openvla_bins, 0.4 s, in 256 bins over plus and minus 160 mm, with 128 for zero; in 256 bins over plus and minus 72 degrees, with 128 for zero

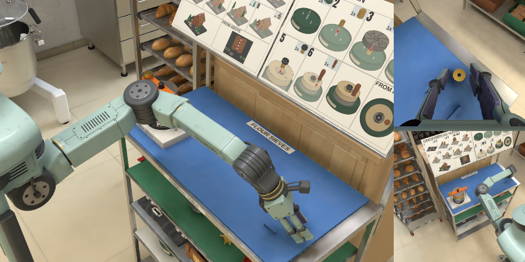R 267 244 1157, 57 68 46, -13 62 -77, 46. Camera 962, 0 -78 -63

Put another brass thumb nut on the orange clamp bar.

129 132 132 128 128 128 97
